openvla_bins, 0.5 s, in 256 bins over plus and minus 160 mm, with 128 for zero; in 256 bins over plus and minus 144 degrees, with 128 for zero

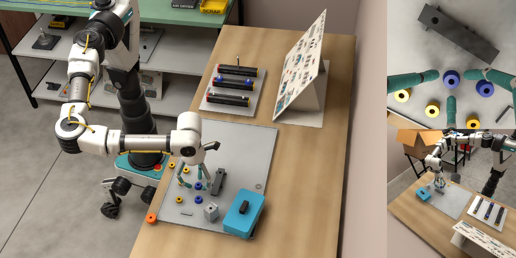R 15 192 1676, 10 68 72, -25 72 -65, 42, tips 0 -28 200, 24 14 199, -24 14 199. Base. Camera 1375, -9 -68 -72

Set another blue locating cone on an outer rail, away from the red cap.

129 131 131 128 128 128 54 128 133 128 125 126 128 131 126 129 128 128 128
